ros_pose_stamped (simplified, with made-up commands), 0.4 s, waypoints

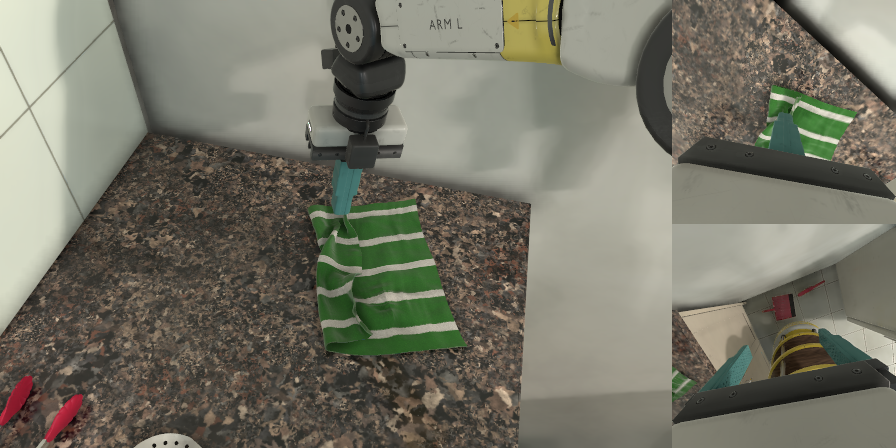R 508 71 1123, 0 0 -100, 0 -100 0, 110. L 465 658 967, -8 11 -99, 54 -83 -13, 0. Camera -31 473 1537, 61 24 -76, 37 -93 1
right_pose: {position: {x: 0.5080, y: 0.0705, z: 1.1229}, orientation: {x: 1.000, y: 0.000, z: -0.001, w: 0.001}}
right_gripper: {position: 0.1100}
left_pose: {position: {x: 0.4652, y: 0.6583, z: 0.9670}, orientation: {x: -0.957, y: -0.284, z: 0.024, w: 0.062}}
left_gripper: {position: 0.0000}

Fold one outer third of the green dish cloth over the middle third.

right_pose: {position: {x: 0.5080, y: 0.0707, z: 1.1229}, orientation: {x: 1.000, y: 0.000, z: 0.000, w: 0.000}}
left_pose: {position: {x: 0.4703, y: 0.6774, z: 0.9278}, orientation: {x: -0.958, y: -0.285, z: -0.006, w: -0.025}}
left_gripper: {position: 0.0001}
